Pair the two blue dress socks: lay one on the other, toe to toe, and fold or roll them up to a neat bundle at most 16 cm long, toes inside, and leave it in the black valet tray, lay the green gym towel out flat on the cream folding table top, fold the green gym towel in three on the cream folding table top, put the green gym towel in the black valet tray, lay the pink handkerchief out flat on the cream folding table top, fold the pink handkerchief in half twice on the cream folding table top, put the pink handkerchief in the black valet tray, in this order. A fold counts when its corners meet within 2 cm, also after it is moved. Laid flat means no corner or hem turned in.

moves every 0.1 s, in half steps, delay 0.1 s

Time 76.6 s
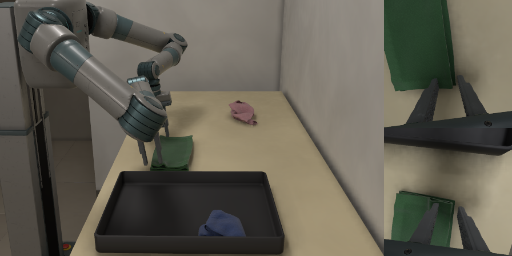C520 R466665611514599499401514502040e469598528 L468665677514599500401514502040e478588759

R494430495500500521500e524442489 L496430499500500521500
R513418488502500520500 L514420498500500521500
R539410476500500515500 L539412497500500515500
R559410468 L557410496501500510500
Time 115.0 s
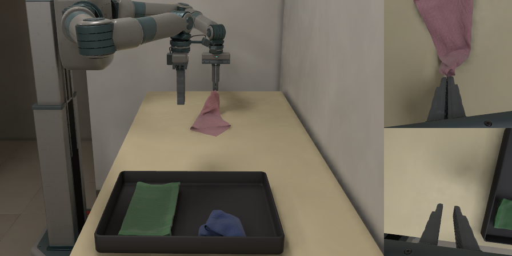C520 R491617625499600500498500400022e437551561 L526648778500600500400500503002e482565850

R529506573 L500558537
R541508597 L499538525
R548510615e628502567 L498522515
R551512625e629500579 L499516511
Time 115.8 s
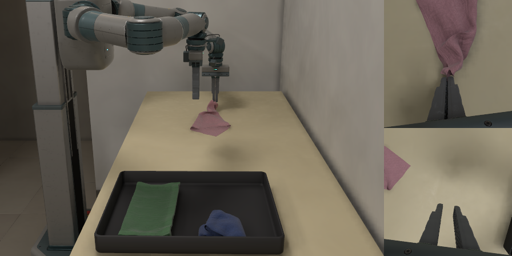C520 R506620659499600500498500400022e474553584 L526661786500600500400500503002e479569853

R554512628e596508609 L498510507
R554512628e590506616 L498512507
R552512629 L498512507
R551512627 L498514507
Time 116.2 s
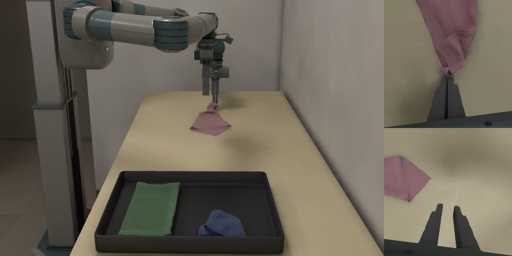C520 R515623681499600500498500400022e490554604 L526663787500600500400500503002e479570853

R553510626 L498510507
R553512624 L498510507
R548512615 L498510507
R542510602 L499510504
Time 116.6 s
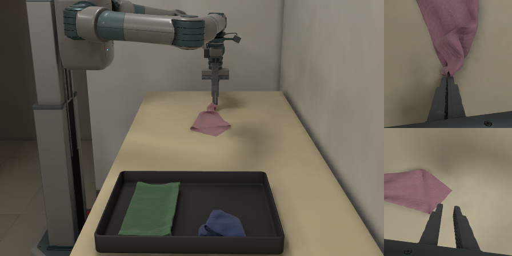C520 R525625703499600500498500400022e500556625 L526666788500600500400500502002e478571854

R531506577 L499506502
R521504552 L498502501
R510500526 L498500499
hold
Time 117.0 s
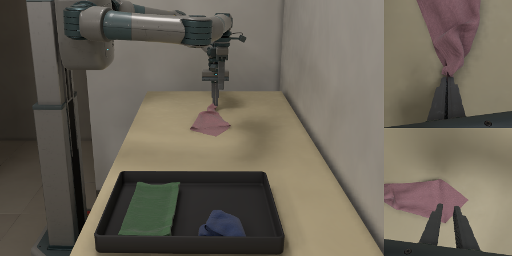C520 R530627716499600500498500400022e503557636 L527667789500600500400500502002e478572854

R500498500
hold
hold
hold
hold
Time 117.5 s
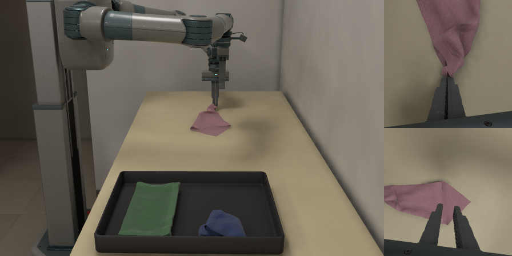C520 R531627717499600500498500400022e504557636 L527667789500600500400500503002e478572854

R496498495 L497496497
L498496494
R498498494
hold
hold
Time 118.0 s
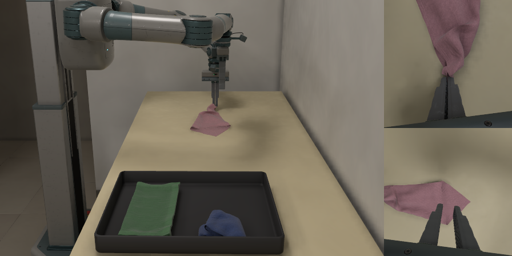C520 R531627717499600500498500400022e503557636 L527667789500600500400500502002e478572854

hold
R501506504500498500517
R505516511500494500500
R515534525500490500500
R527550536499484498500
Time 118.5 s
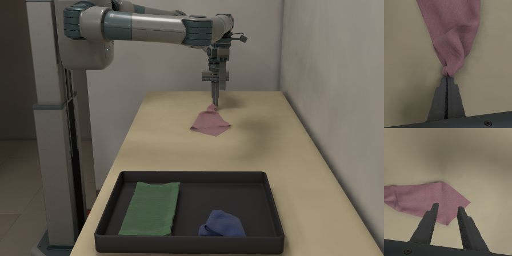C520 R531628717499600500499500400039e504558637 L527667789500600500400500502002e478572853

R536568552499478498500
R542578559499474498500
R542576559501474498500 L498498499
R536568552501476498500
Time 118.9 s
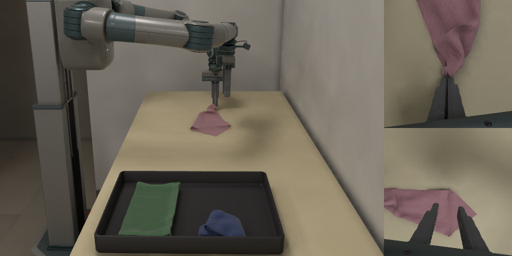C520 R538640726499600499512499401039e505565650 L527667789500600500400500502002e478572853

R528550538501482498500
R518534526501488498500
R510516512
hold
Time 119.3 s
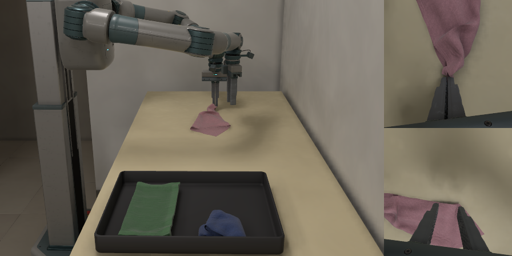C520 R543649733500600500522500403039e505569658 L527667789500600500400500503002e478572853

R498500501
hold
hold
hold
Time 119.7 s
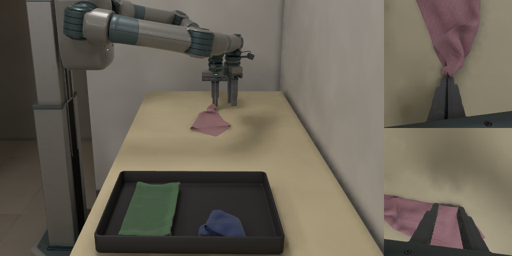C520 R543649734500600500523500403039e505570658 L527667789500600500400500503002e478572853

R493510496500498500497
R486528494
R472556491
R466574491500498500500
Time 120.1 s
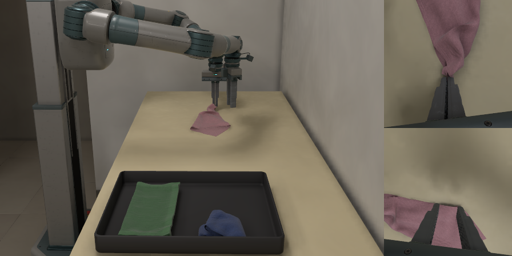C520 R541653733500600500524500403036e505572657 L527667789500600500400500502002e478572853

R466580491
R474574491500496500500
R484558494
R491544496
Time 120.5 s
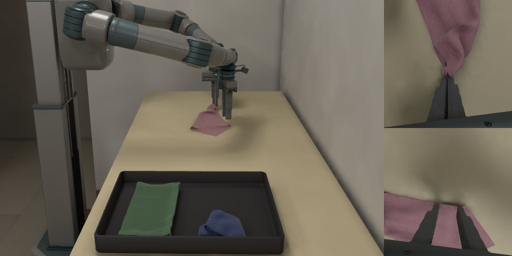C520 R537666732500600500525500403036e503579656 L527667789500600500400500503002e478572853

R496530499
R498520499
R499510498
hold
